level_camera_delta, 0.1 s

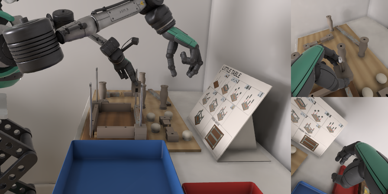R 114 153 820, 2 100 1, 99 -2 12, 31, tips 15 24 124, 24 70 125, 6 70 126, -10 40 66, -21 39 59. L -34 285 1245, 48 88 2, 4 0 -100, 37, tips 18 -17 125, 20 -70 126, 4 -69 125, -10 -40 66, -21 -39 60. Base. Camera 459, 1 27 96, 100 -4 0

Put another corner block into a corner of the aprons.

R500500500500500500501t500500500i500500500m500500500r500500500l500500500 L499534500500500499485t499486498i500505499m501509497r500500499l501500500 B500500500
